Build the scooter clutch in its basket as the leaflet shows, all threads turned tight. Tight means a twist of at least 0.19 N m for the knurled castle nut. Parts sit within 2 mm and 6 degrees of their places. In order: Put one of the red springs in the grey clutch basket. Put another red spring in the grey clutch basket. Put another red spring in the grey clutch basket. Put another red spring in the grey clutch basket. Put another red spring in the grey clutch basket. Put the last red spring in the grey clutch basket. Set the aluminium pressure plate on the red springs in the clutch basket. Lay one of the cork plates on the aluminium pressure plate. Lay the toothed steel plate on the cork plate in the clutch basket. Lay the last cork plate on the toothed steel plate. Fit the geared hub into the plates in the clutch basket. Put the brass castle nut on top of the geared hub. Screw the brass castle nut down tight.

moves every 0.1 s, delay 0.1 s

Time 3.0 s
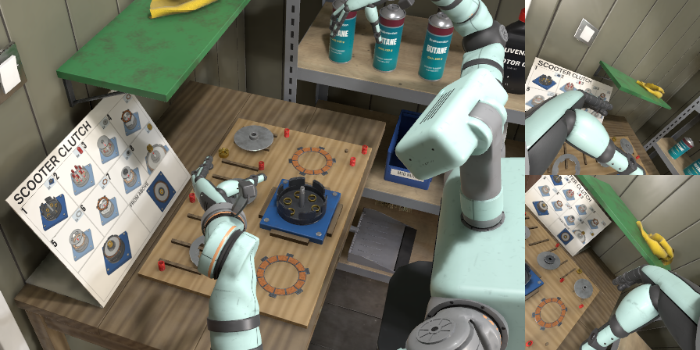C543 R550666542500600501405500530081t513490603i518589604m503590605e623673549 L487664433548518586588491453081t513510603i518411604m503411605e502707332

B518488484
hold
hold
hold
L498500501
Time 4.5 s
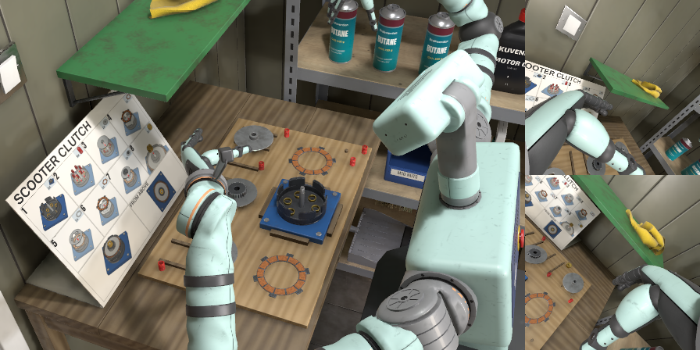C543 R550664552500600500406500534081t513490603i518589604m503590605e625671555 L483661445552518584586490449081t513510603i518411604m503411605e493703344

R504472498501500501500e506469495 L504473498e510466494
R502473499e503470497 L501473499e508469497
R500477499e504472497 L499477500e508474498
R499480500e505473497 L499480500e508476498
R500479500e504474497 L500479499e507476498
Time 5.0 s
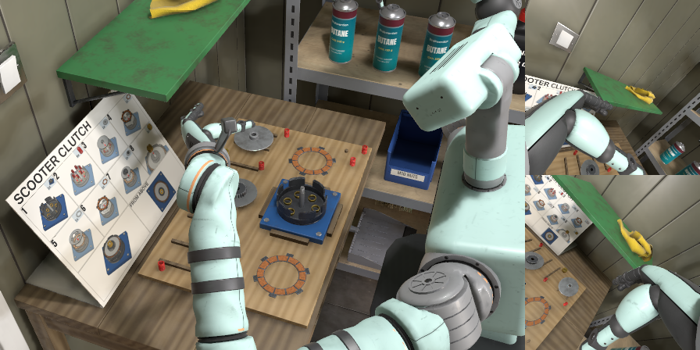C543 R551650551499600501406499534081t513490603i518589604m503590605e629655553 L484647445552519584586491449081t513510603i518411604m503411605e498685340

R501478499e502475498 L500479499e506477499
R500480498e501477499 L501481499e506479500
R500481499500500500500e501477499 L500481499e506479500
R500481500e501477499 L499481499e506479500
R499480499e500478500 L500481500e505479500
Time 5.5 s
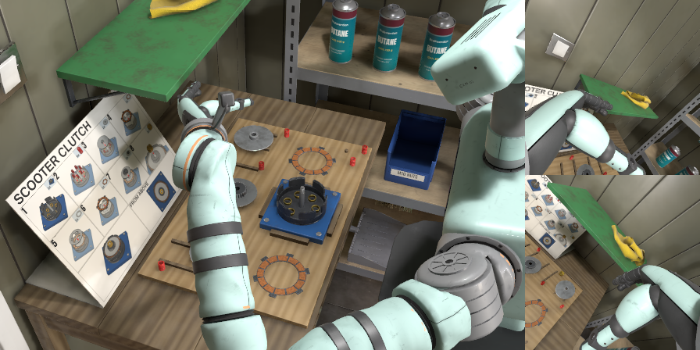C543 R551639551499600500406499534081t513490603i518589604m503590605e631642552 L484637445552519584586491449081t513510603i518411604m503411605e501672340

R499480499e498479500 L500481500e505479500
R500483500e499481500 L499484500e505481500
R500489500500500499500e502483500 L499490500e505485499
R499495499 L499496499500500499500e503492500
hold
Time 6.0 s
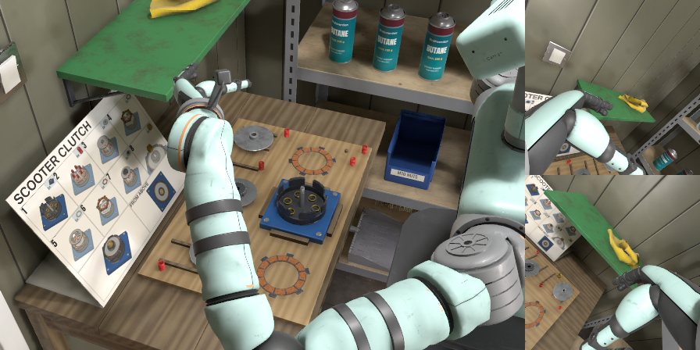C543 R550631552500600500406500534081t513490603i518589604m503590605e631631551 L483629445552519584586491449081t513510603i518411604m503411605e504661339

hold
R501498500
hold
hold
R502497498 Li499500500m500506500
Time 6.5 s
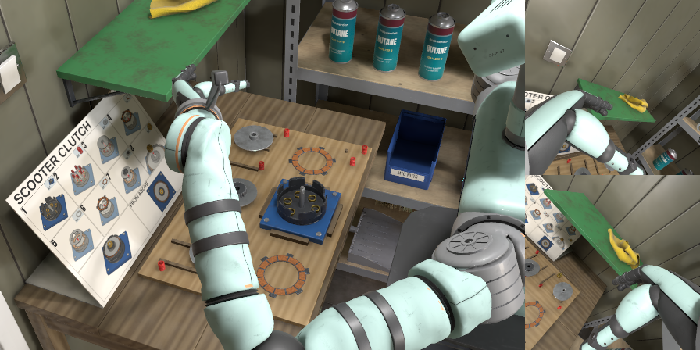C543 R550632552501600500406500534081t513490603i518589604m503590605e632630551 L482630445552518584585490449081t513510603i518411604m503411605e504660339

Li498500500m500528495
Li496500500m501547477
Li496500500m502545463
Lm502526466
Lm502509479
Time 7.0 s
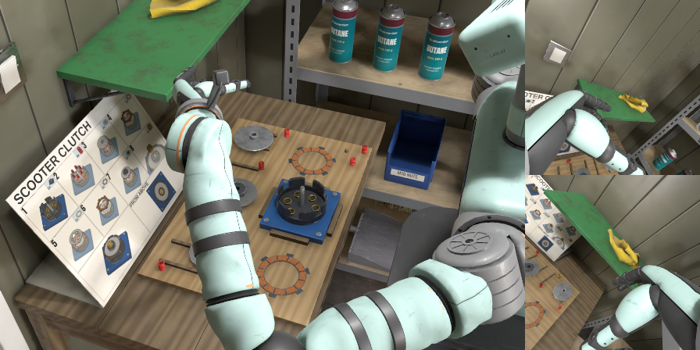C543 R550632552500600500406500534081t513490603i518589604m503590605e632630551 L483630445552518584585490449063t513510603i514411604m505459579e504660339

hold
Lm500501495
hold
hold
Lm500500499
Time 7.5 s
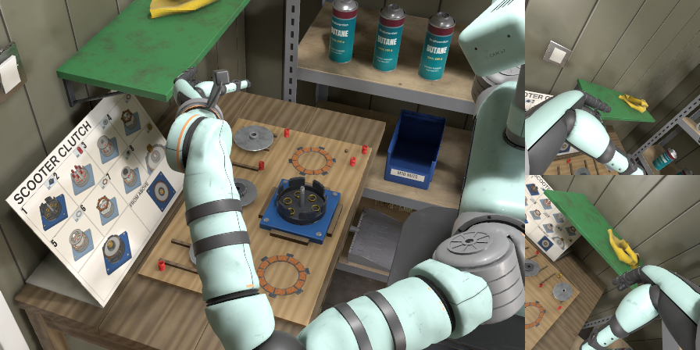C543 R550632552500600500406500534081t513490603i518589604m503590605e632630551 L483630445552518584585490449060t513511603i513412604m505464563e504660339

Re496502503
hold
Re494506504
Re492509505
R501499499e490511506 Li500501500
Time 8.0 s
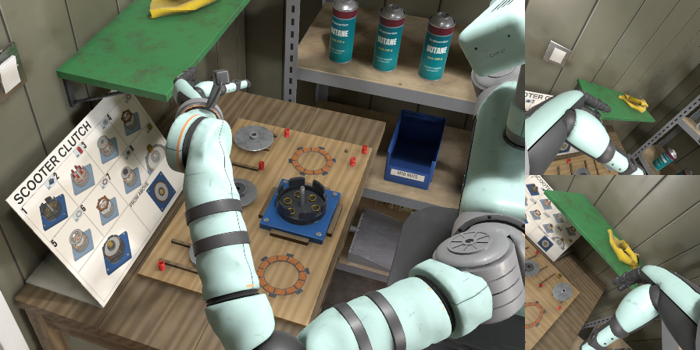C543 R550632551500600500406500534081t513490603i518589604m503590605e631631552 L483630445552518584585490449060t513511603i513412604m505464563e504660339

R501503499499499501500e499506502 L500502499499500501500t500494501i500506501
R499511497499498502500e503509502 L498509500497499502500t500489501i500511501
R497523495499496505500e493536512 L495521500494499504500t500488501i500511500
R497538496498494508500e484569519 L490533501491499506500t500487500
R497547498496493509500 L486541503489498507500t500488500i500507499
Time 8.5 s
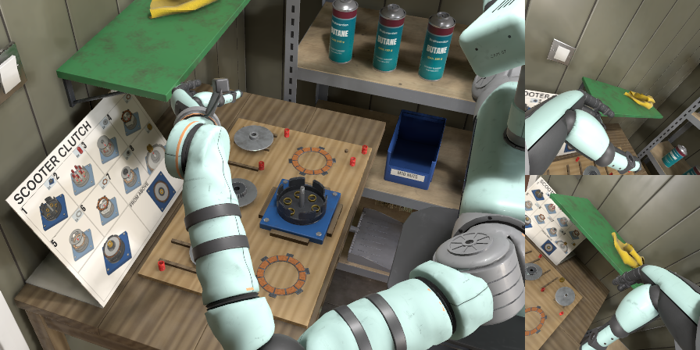C543 R548642550493600498404494528081t513490603i518589604m503590605e626650557 L480640445549528582587491451041t513498605i513426606m505464563e505662339

R496550497496492510500 L486545503488498507500t500488500i500510500
R496551494496492510500 L487546502487498508500t500488500i500511500
R495550493496492510500 L487545501487498508500t500490500i500511500
R495550493496491510500 L486545501488498508500t500497499i500504499m500500499
R494551493497491510500e489573466 L486546501487497508500t501487498i501514497m500500498
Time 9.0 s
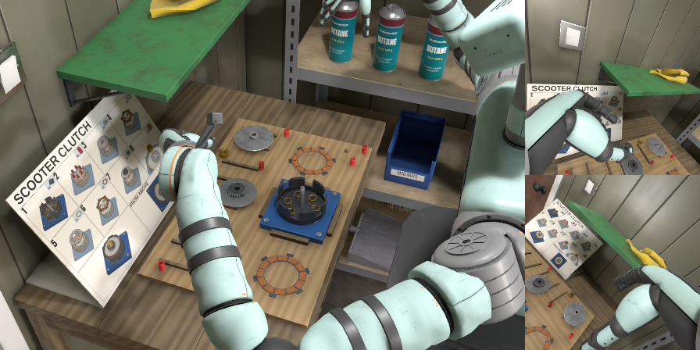C543 R545668548476596488404478516081t513490603i518589604m503590605e623684555 L472664447542551575589492456020t513483605i513439606m505464563e504666340

R494551494497492510500e487568457 L486546502487497508500t500499500i500502500m500499500
R494551495496492510500e487561451 L486546503487498508500t500501500m500500501
R494552495496491509500e487552448 L486546503488498508500t500491498i500508498m500500499
R494551494496491509500e488542448 L486546502488497508500t499500500i499498500m500500501
R494551494497492510500e489533449 L487546502487497508500
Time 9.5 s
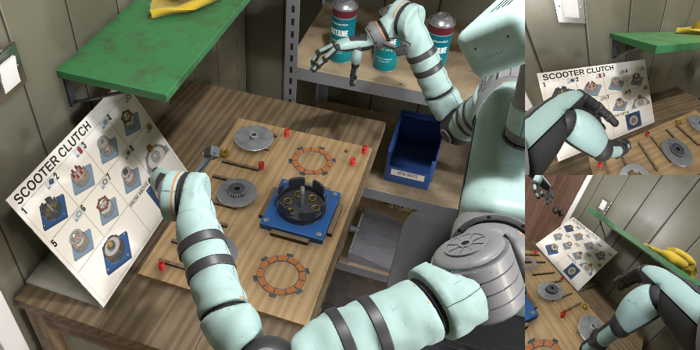C543 R541698545461589476408460503081t513490603i518589604m503590605e617720530 L463691449530573562592496461009t513477603i513447604m505463562e503673345

R494551495497492510500e489524453 L487546503487498508500m500500501
R494551495497492510500e489517460 L486546503487498508500t500503501
R495549495497492509500e496510473 L486546503488498508500
R496539497497494507500e502505486 L487546503488498508500
R497525498499496505500e504502495 L487546504487497508500
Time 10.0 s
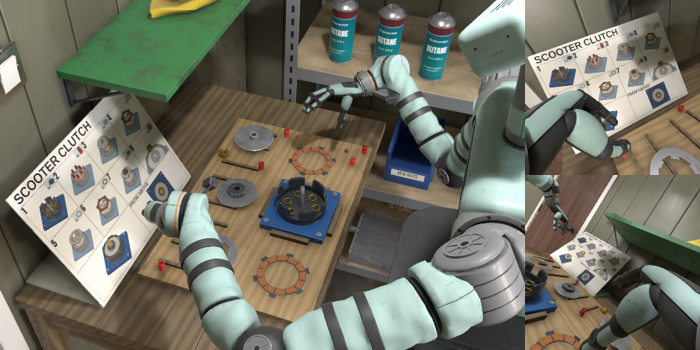C543 R536727542449577463419442493081t513490603i518589604m503590605e613733506 L454721450515590541594501465015t512480604i513442605m505463563e502683357

R499513498500498503500e504500499 L487546504487497508500
Re502500501 L487544503488498508500
L490535502491498506500
L494523501494498504500
L497512500496499503500
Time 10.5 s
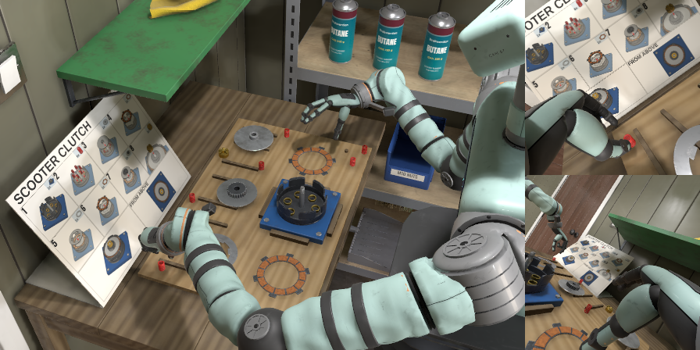C543 R536731542447576462420440491081t513490603i518589604m503590605e615734505 L447742451503597523595505468015t513480605i513442605m505463563e503689367

R501498499
hold
hold
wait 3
R501497499 L501497499
hold
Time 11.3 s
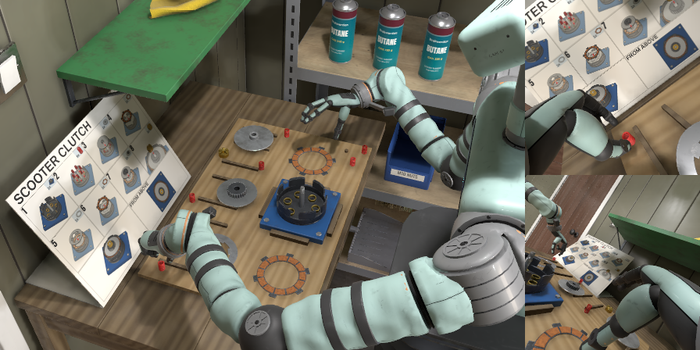C543 R536731542447576462420440491081t513490603i518589604m503590605e615734506 L447744451501598521595506468015t513480605i513442605m505463563e504691369

L501497499
hold
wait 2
Ri499500500m500493500
Ri497500500m500474495
Ri496500500m501455478
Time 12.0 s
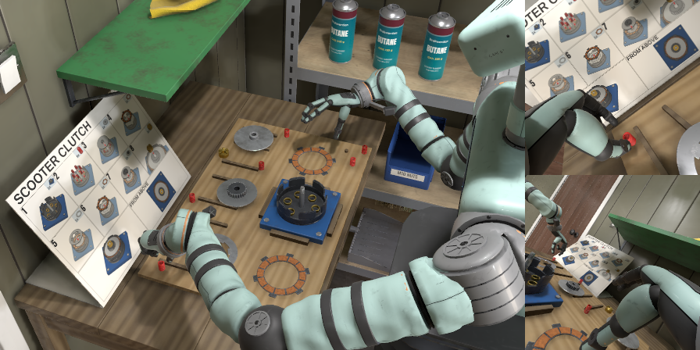C543 R536731542447576462420440491081t513490603i517589604m503586605e615734506 L447744451501598521595506468015t513480604i513442605m505463563e504690369

Ri496500500m502455461
Rm501472463
Rm500490477
Rm501498494
Rm500500497
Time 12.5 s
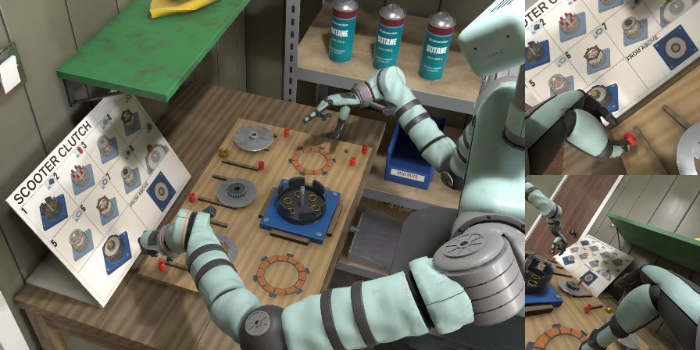C543 R536731542447576462420440491060t513489603i513588604m505537565e615734506 L447744451501598521595506468015t513480605i513442605m505463563e504690369

L501499499
Rm500500498 L500503500
L499507500
L499511500
L499512500501500500500t500496500i500502500
L500509500t500494500i500504500
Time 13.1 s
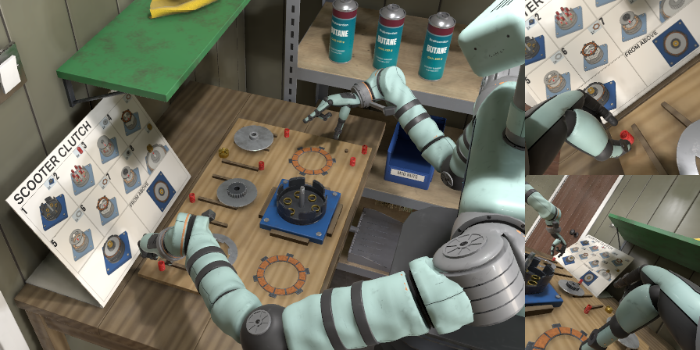C543 R536731542447576462420440491060t513489603i513588604m505537563e615734506 L446747451501598521595505468015t513480604i513442605m505463563e504692371

L501504499t500494500
L501501499t500495500i500504500
Lt500496500i500504500
Lt500496500i500504500
Lt500496500i500504500
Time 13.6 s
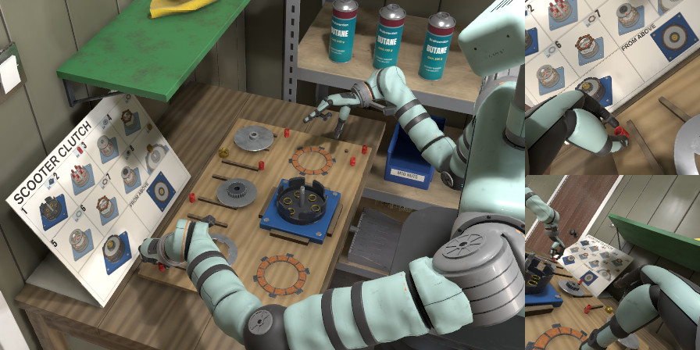C543 R536731542447576462420440491060t513489603i513588604m505537563e615734506 L446751452502598522595506468006t513473605i513446605m505463563e505693372

Lt500495500i501505500
Lt500497499i500503499m500500499
Rt500503501i500497501 L501497499t501493497i501507497m500500497
Rt500509501i500491501 L501492499
Rt500511501i500488501 L504485501500501500500t500491497i501508498m500500497
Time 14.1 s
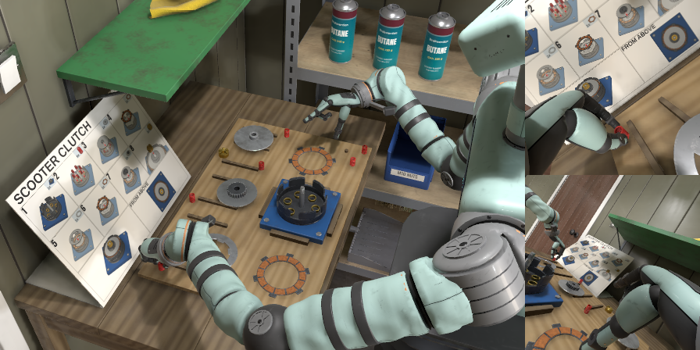C543 R536731542447576462420440491060t513490603i513587604m505537563e615734506 L446750452502598522595506468003t513471605i513449605m505463562e505693372

Rt500512500i500489500 L512480505500504500500m500500497
Rt500511500 L522478510500507500500
Rt500512500i500494499 L533482516500510500500t501492498m500500497
Rt500514500i500490500 L540487520500513499500
Rt500512500i500489500 L543490522500514499500
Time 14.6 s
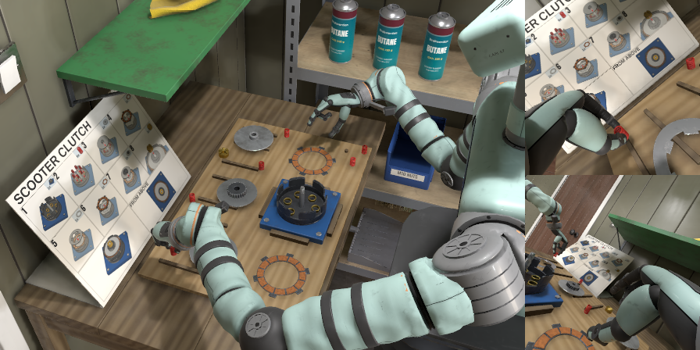C543 R536731542447576462420440491033t513508605i513571606m505537563e615734506 L457741458504598521590506456002t512470604i513449605m505463557e504691369

Rt500510500i500489500 L543491522500514500500m500500498e499498505
Rt500506499i500493499m500500499 L543492521500514500500e499497507
Rt500498500i500497500m500500499 L543491521500514499500
Rt500499500i500498500m500499500 L543491521500514499500m500499498
Rt500509498i501489497m500500499 L543491522500514500500
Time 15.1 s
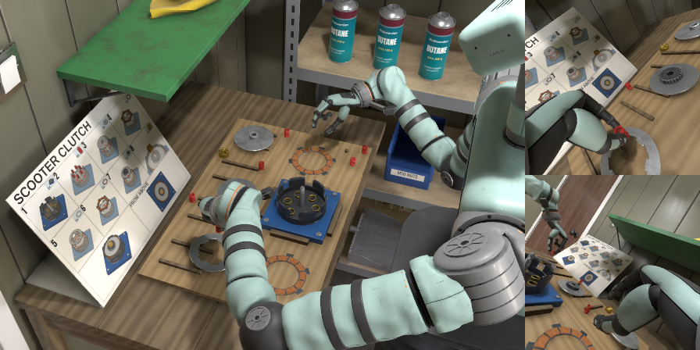C543 R536731542447576462420440491016t513519604i513559605m505537562e615733506 L479737469509598519577505436002t512470604i513449605m505463555e504691371

Rt500502500i500499500m500500501 L543491522500514500500
Rt500506499i500494499m500501500 L543491522501514499500
Rt500497501i499505501m500500501 L543491521501514499500
L542492520500514500500
L537496518500512500500
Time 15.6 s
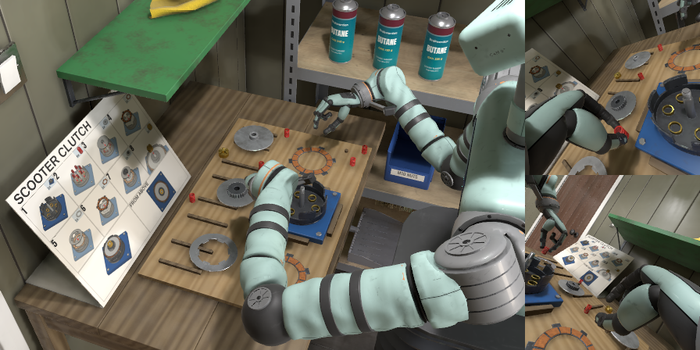C543 R536731542447576462420440491011t513522604i513555605m505537562e615733506 L505733482514598516555506417002t512470604i513449605m505462553e505691383

L529500514500509499500
L518503508500506499500
L508505503
hold
hold
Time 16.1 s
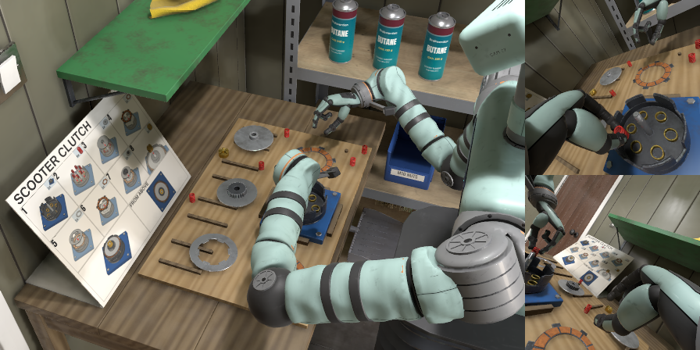C543 R536731542447576462420440491014t513520604i513558605m505536563e615733506 L516734488517598514544505411002t512470604i513449605m505462553e506692388

hold
L501500499
L500505499
L500512499
L500518498
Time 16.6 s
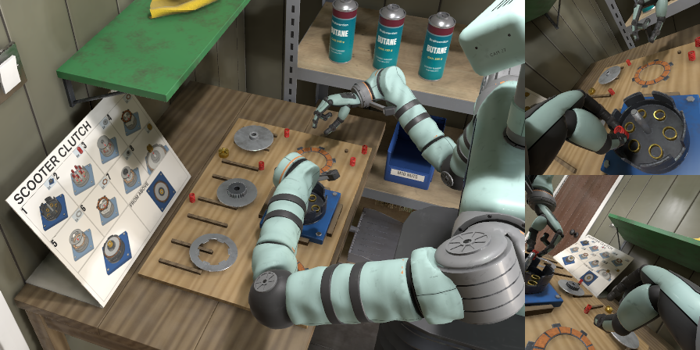C543 R536731542447576462420440491014t513520604i513558605m505536563e615733506 L516736488517598514545505411002t512470604i513449605m505462553e507693388

L500521498t501494498i501506498
L500517499t500498500i500502500
L501509499t500501500i500499500
L501503499t500501500i500499500
Lt500502500i500498500
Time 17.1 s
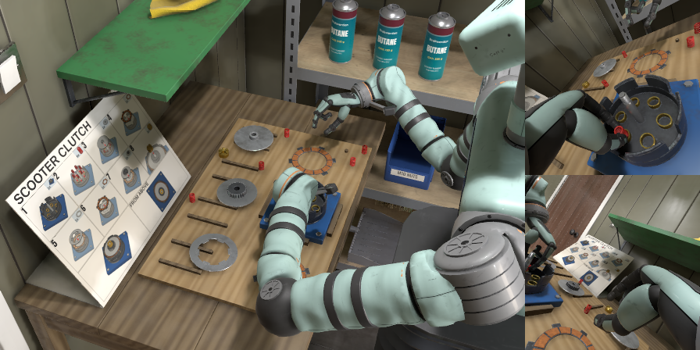C543 R536731542447576462420440491014t513520604i513558605m505536563e615733506 L515745488517598514545505411005t512472605i513448606m505462553e510698387

Lt500502500i500497500
Lt500504500i500497500
Lt500503500
hold
L500495499m500500501
L500487499m500501504
R498499498500500499500 L500479495501500500500t501504500i500497500m500500505e492489496
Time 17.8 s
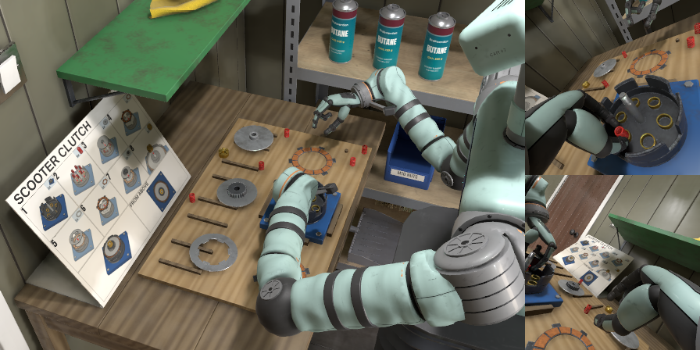C543 R536731542447576462420440491014t513520604i513558605m505536563e615733506 L515744488517598514545505411010t512476605i513444606m505462554e510698387

R493500497500500496500 L497473489503499502500t501510500i500491500m500501506e491489487
R485503495501500493500 L494475480507497503500t500515500i500486500m500500503e494498474
R475507492502501489500 L491484469511495505500t500513500m500500502e500510458
R467509489502502485500 L488492462514494506500m500500503e508518448
R464510488502502484500 L487495459516493507500e516521444
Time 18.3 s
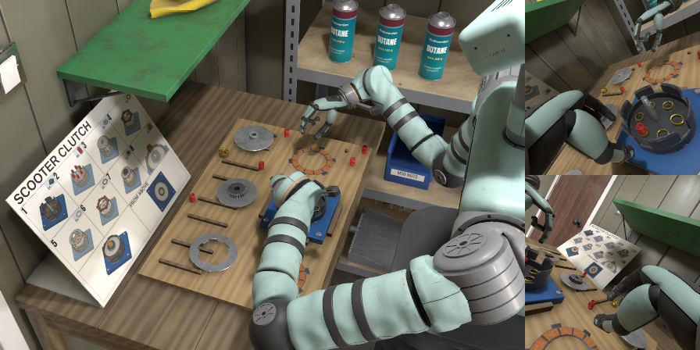C543 R527734540458583463413452491014t513520604i513558605m505536563e610733507 L512733478510596527549519415030t513489605i513431606m506463560e507696376

R463510489502502483500 L487496457516492507500e524522443
R463511489502502483500 L487497457516493507500e530521445
R463511490503502484500 L488498459516493507500e534519448
R464510490503502484500 L488498460515493507500
R470508492502502486500 L490499466513494506500
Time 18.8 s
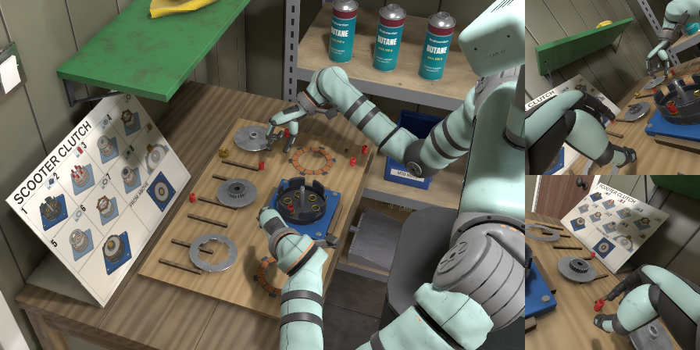C543 R507741534485593467402482493014t513520604i513558605m505536563e593728510 L504731457493584554555549432033t513492605i513430606m505463562e520707346

R479505494502501491500 L493499476509496505500
R489503496501500495500 L496499486505497503500
R496500499 L499499494
L501500499501500501500
hold
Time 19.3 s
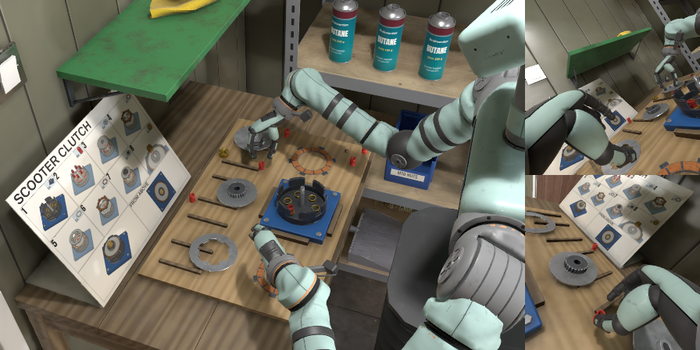C543 R499744532497595468400495494014t513520604i513558605m505536563e583723512 L500731448485576563555559442033t513492605i513430606m505463562e532712334

hold
Lt500501500i500499500
Lt500504500i500495500
Lt500511500i500488500
L501498500t500516499i500485499
Lt500515498i500486498
hold
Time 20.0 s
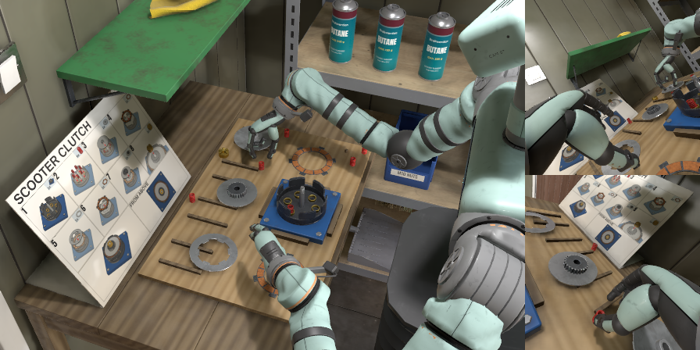C543 R499744532497595468400495494014t513520604i513558605m505536563e583723512 L500731448484576563555560442051t513504605i513416605m505463562e533712334

hold
hold
Lt500501500
R501501500
R501508500
R501513500t500505500i500497500
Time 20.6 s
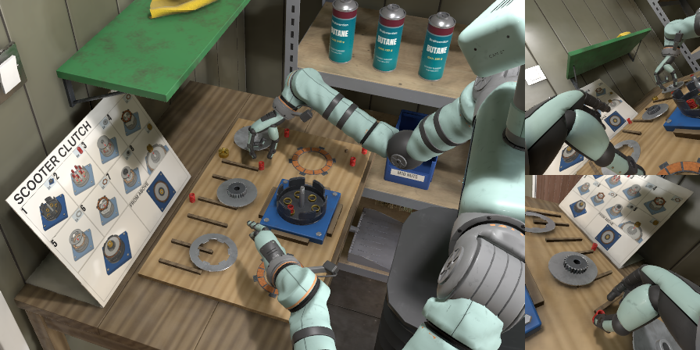C543 R499744532497595468400495494014t513520604i513558605m505536563e583723512 L500731448484576563555560442061t513511603i513411604m505463562e533712334

R500513500t500506500i500496500
R501509500501501500500
R501503500t500505500i500496500
R501500499500500500500t500504500i500496500
Rt500504500i500496500
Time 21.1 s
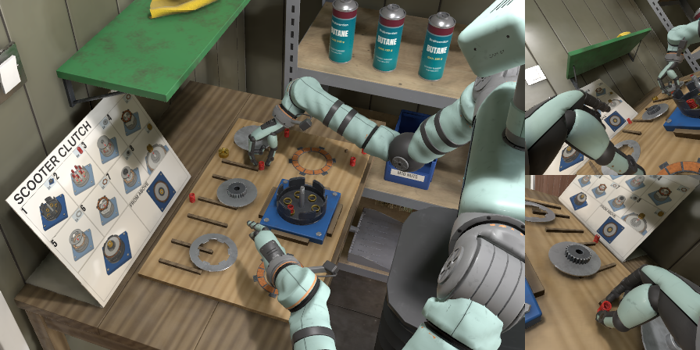C543 R499750532497595469400495495007t513526605i513554605m505536563e584724511 L500731448484576563555560442061t513511603i513411604m505463562e533712334

Rt499504500i500496500
Rt500501500i500499500
Rt501505498i501495498m500500499
R501496499t501508497i501493497m500500497 Lt500492501i500504501
R503491496 Lt500488498i500509500
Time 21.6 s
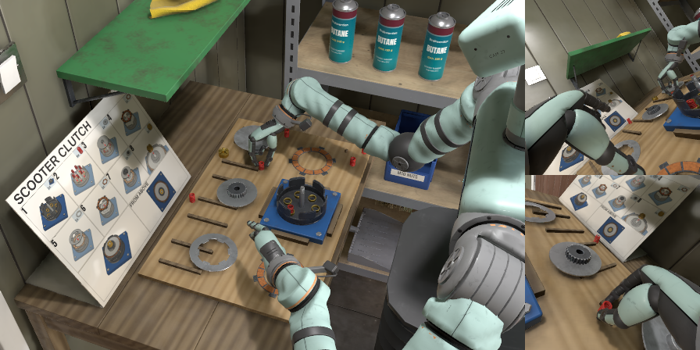C543 R499750532497595469400495494004t513528605i513552605m505536562e584724511 L501731448484576563555560442061t513511603i513411604m505463562e533712334

R506485490t500508498m500500497 Lt500485492i500511497
R512479478i501493499m500500497e514507498 Lt500487487i500513489
R518475467e519510495 Lt500490488i500511487
R522474461 Lt500489493i500510490
R523474458i501492498m500500497e521509496 Lt501491497i501510495
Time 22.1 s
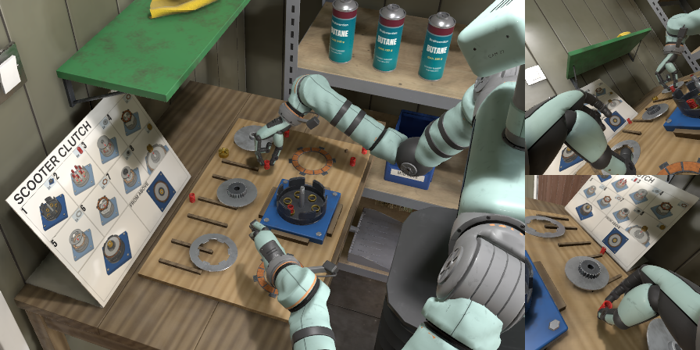C543 R504742523497595469400495495002t513529604i513551605m505537558e590727510 L500731448484576563555560442033t513492593i513429596m505463562e533712334

R523475456e521506500 Lt500496499i500503499
R524476456e516506496 Lt501497500i501505500
R524476457t501508498m500500498e511505492 Lt500501500i500501500
R523478458e508505491 Lt500502500
R521483461e507504492 Lt500501500i500501500
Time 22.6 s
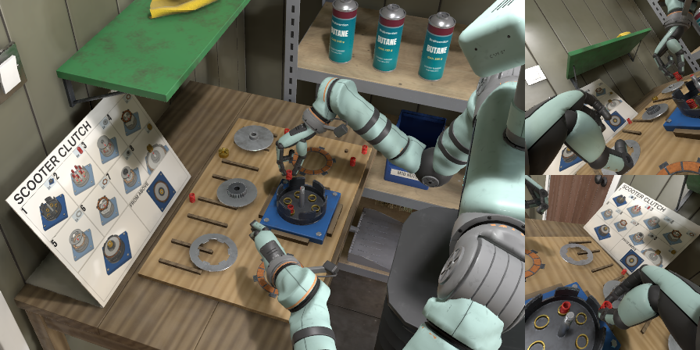C543 R516729500496595470400495495002t513529605i513551606m505537555e599731506 L501731448484576563555560442021t514484591i514437592m505463562e533712334

R517494468e511502501 Lt500499499i501503499m500500499
R511511481e517503500 Lt500497500i500501500m499500500
R506525491 Lt500498500i500502500
R503531497 Li500499500m500500501
R501530499e518502497 Lt500499500
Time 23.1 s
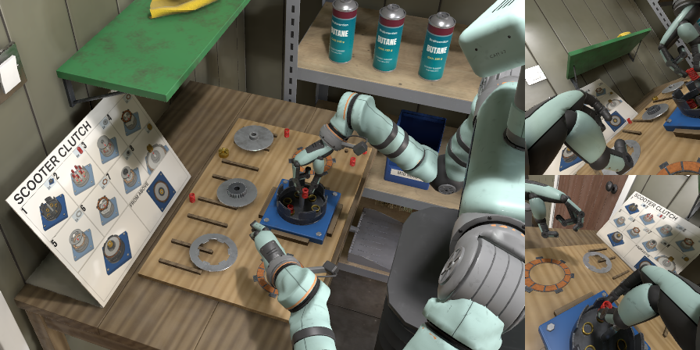C543 R524733486497595469400495495002t513529605i513551606m505537554e610734501 L500731448484576563555560442019t514483591i514439591m505463562e533712334

R501522500e513500505 Li500499500
R501512501e508499505
R501504501e503499503
hold
R501499499
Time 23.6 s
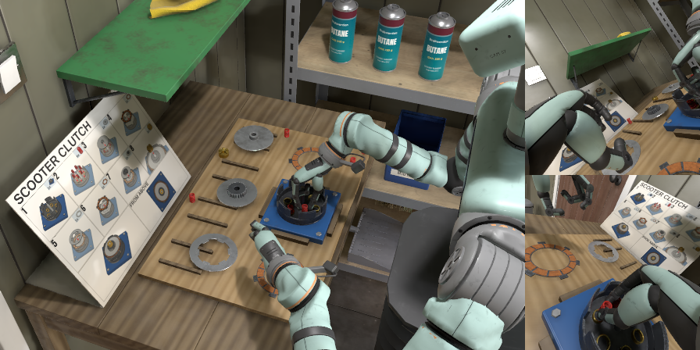C543 R524742486497595469400495495002t513529605i513551606m505537554e614734503 L500731448484576563555560442019t514482590i514438591m505463563e533712334

hold
hold
R502499500
R502501500499500501500
R501504500
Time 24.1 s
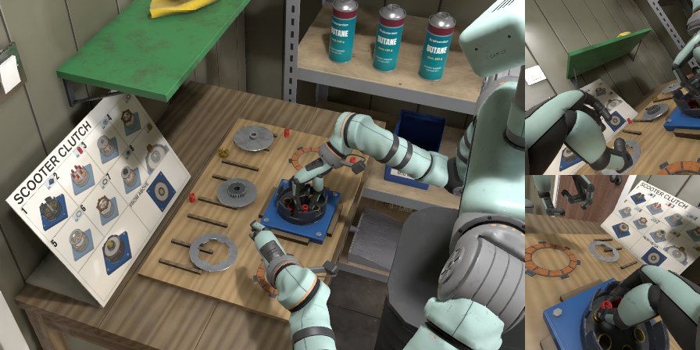C543 R524742486497595469400495495002t513529605i513551606m505537554e614734503 L500731448484576563555560442019t514482590i514438591m505463563e533712334

R501505500t501505499i501496499
R501505500t500501500i500499500
R501504500t500499500i500501500
Rt500499500i500502500
Rt500498500i500502500
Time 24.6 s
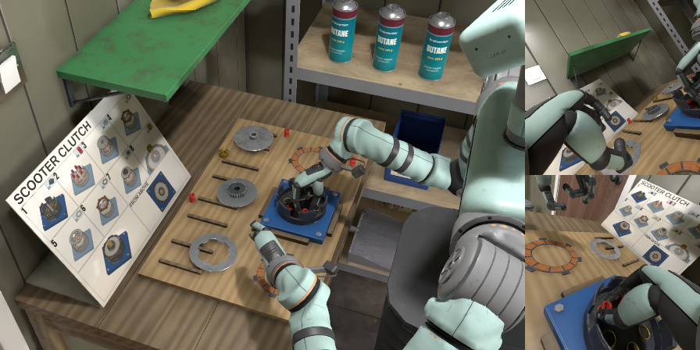C543 R524745486496595468400494495005t513527605i513553606m505537554e616735502 L500731448484576563555560442019t514482590i514438591m505463563e533712334

Rt500497500i500503500
Rt500496500i499504500
Ri500502500m500500503
Rm500500504
R501495499m500500503
R501488499m500498504
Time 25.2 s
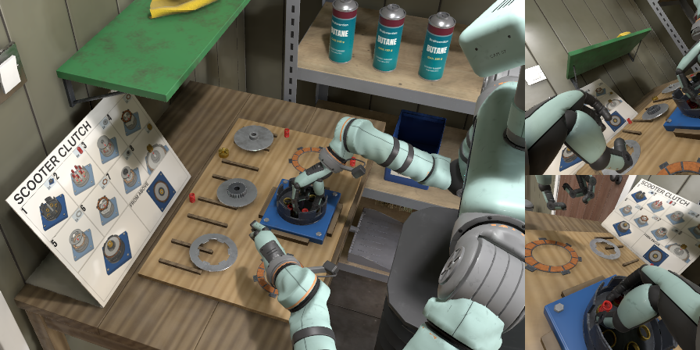C543 R524745486496595468400494495010t513524605i513556606m505537556e616735502 L500731448484576563555560442019t514482590i514438591m505463563e533712334

R501479500i500499499m500499503
R500465502m500499503
R500460507t500497500i500502500
R499469517501500500500i500503500m500501502e483491521
R498482529502500500500e490492519
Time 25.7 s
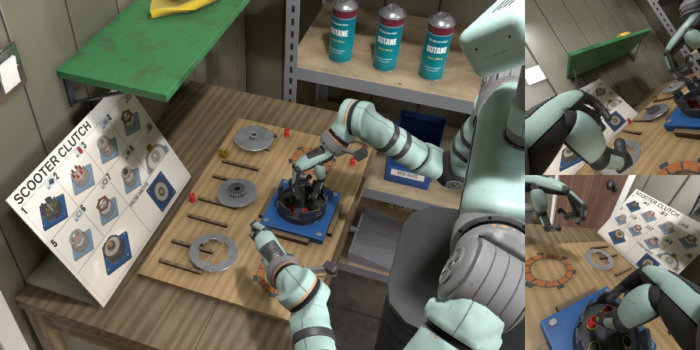C543 R524730488496595469400494495011t513522605i513556605m505535560e608731510 L500731448484576563555560442019t514482590i514438591m505463563e533712334

R497497541503501500500e499492518
R496507548504502500500m500501501e504493516
R496511551504502500500e503494514
R496512552505501500500e501494513
R495512552505501500500e499493512
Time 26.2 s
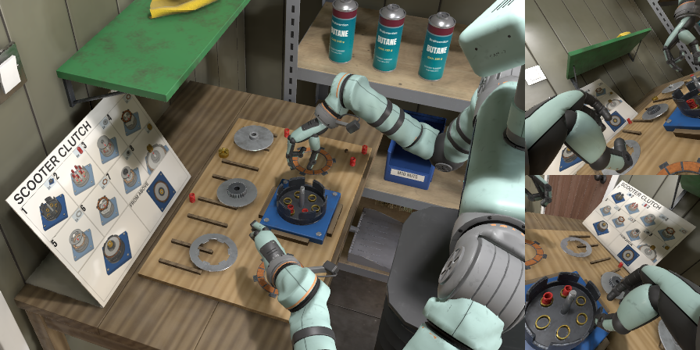C543 R521732512496597474400495496014t513521605i513558605m506537562e608727519 L501731448484576563555560442019t514482590i514438591m505463563e533712334

R495511551505502500500e497493511
R496511551505502500500e495493511
R496511551505502500500e493492511
R495511551505502501500e491491512
R495511551506502501500e489490512
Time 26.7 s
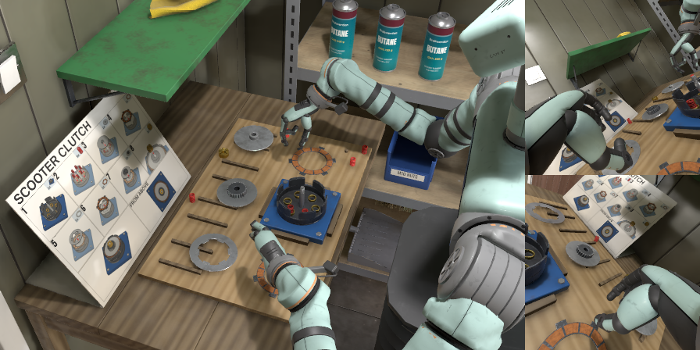C543 R519738538496598481400495498014t513521605i513558605m506537562e606724525 L501731448484576563555560442019t514482590i514438591m505463563e533712334

R496511549505502500500e487489512
R497509542505501500500e487488510
R498507530504501500500e489491507
R499503517
R500501506
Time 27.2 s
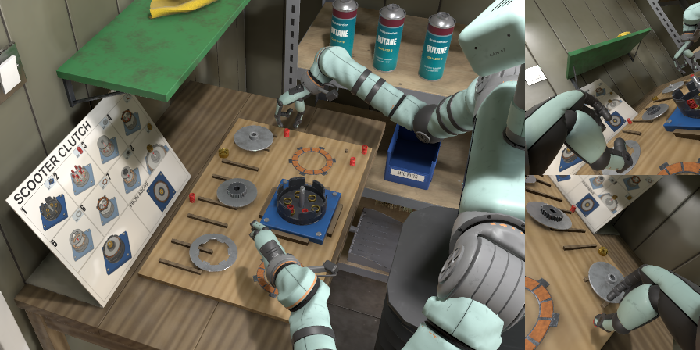C543 R516744564495599488400495500014t513521605i513558605m506537562e600717531 L501731448484576563555560442019t514482590i514438591m505463563e533712334

R500499501
hold
hold
R500505499501500500500
R500511499t500505499i499498500
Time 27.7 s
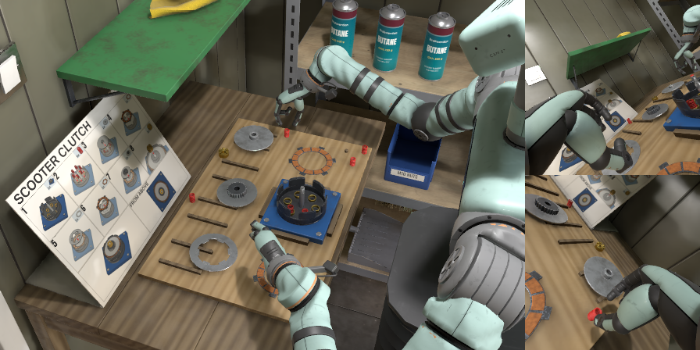C543 R516745565495599489400495501014t513521605i513558605m506537562e599717531 L501731448484576563555560442019t514482590i514438591m505463563e533712334

R501512499t500507499i499496500
R501510499i500496500
R501505499t500504500i500495500
Rt500503500i501495500
Rt500503500i500495500
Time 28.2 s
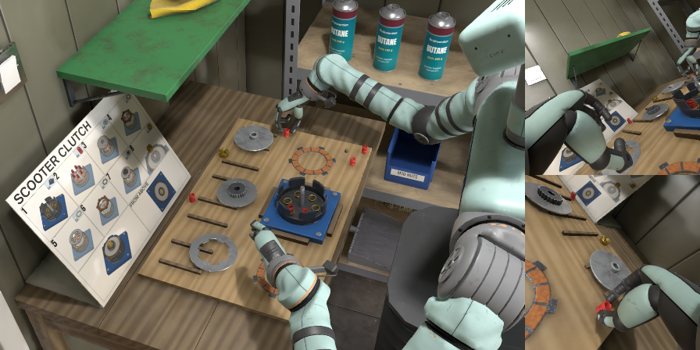C543 R516750565495599490400495500006t513527604i513554605m506537562e599719529 L501731448484576563555560442019t514482590i514438591m505463563e533712334

Rt500504500i501495500
Rt500502499i500497499
Rt501506498i501493498m500500498
Ri501493497m500500497
R501493496t501508498i501492498
